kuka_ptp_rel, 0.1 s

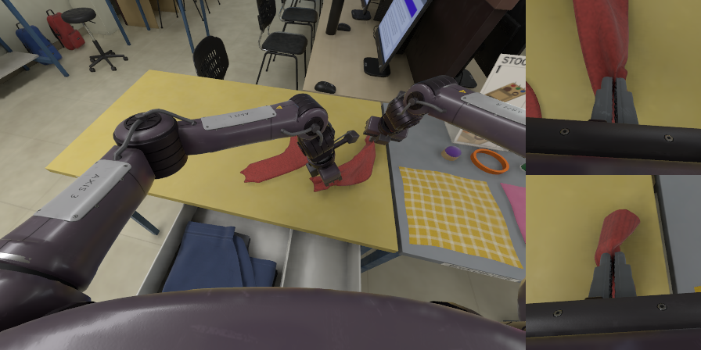R joints 89 54 -103 76 -55 -16 129, 651 -397 208, 44 -15 -88, -32 -95 0, 3. L joints 79 -4 -90 70 -61 -9 84, 484 -208 207, 11 -41 -90, -97 -26 0, 3. Torso joints 694. Base. Head 0 55. Camera 129 -4 738, 57 0 -82, 0 -100 0

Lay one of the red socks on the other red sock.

R: PTP_REL {A1 0.46, A2 -0.76, A3 0.50, A4 -0.09, A5 -1.01, A6 0.02, A7 0.40}
R: GRIP(2.9)
L: PTP_REL {A1 0.47, A2 1.19, A3 0.68, A4 1.30, A5 -0.82, A6 0.06, A7 0.44}
L: GRIP(0.0)
